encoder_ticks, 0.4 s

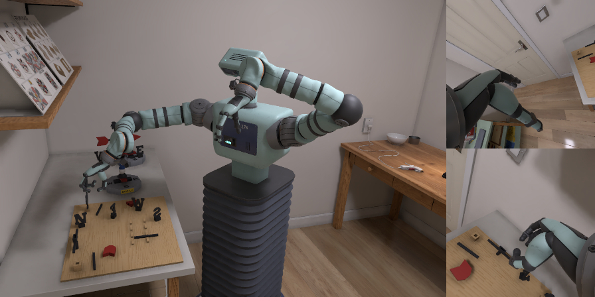R joints 69 57 -59 96 71 -94 116, 604 -242 227, 14 10 -98, 86 -50 7, 10, tips 14 23 91, 15 55 92, 5 36 62. L joints 118 81 -69 116 131 -109 98, 420 200 502, 0 0 -100, -100 0 0, 81, tips 13 10 103, 18 -89 104, 3 -90 105. Torso joints 295. Base. Camera 1188 773 807, -74 -57 -34, -62 78 4
2833,2700,1374,3139,2854,981,3367,10,14,23,91,15,55,92,5,36,62,3388,2969,1263,3364,3537,806,3162,81,13,10,103,18,-89,104,3,-90,105,295,0,0,2048

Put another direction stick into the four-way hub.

2797,2569,1368,2967,2746,1140,3324,10,14,23,90,15,56,91,5,36,62,3389,2969,1263,3365,3538,805,3164,81,13,10,103,18,-89,104,3,-90,105,295,0,0,2048
